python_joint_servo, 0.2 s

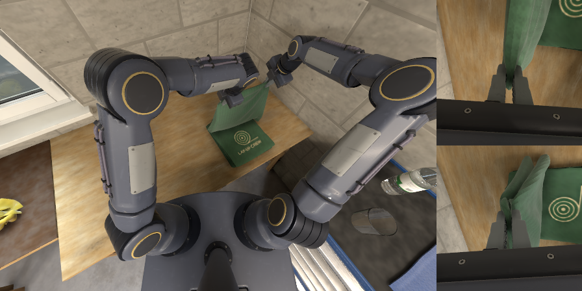R joints 19 34 24 78 -27 50 -108, 620 -249 1094, 38 19 -90, -81 -40 -43, 7. L joints -43 46 -3 80 -42 64 -4, 520 -47 1094, 38 20 -90, -81 -40 -43, 8. Torso joints 589. Base. Head -2 61. Camera 39 -4 1584, 48 -2 -88, -4 -100 0
right.servo_j([0.324, 0.592, 0.413, 1.362, -0.464, 0.866, -1.879])
right.gripper.move(0.007)
left.servo_j([-0.750, 0.810, -0.046, 1.396, -0.731, 1.109, -0.068])
left.gripper.move(0.008)
torso.move(0.589)
base.move(0.000, 0.000, 0.000)
head.move(-0.042, 1.064)

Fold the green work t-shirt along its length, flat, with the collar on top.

right.servo_j([0.272, 0.599, 0.406, 1.244, -0.464, 1.009, -1.861])
right.gripper.move(0.005)
left.servo_j([-0.709, 0.790, -0.008, 1.299, -0.680, 1.190, -0.191])
left.gripper.move(0.006)
head.move(-0.044, 1.063)
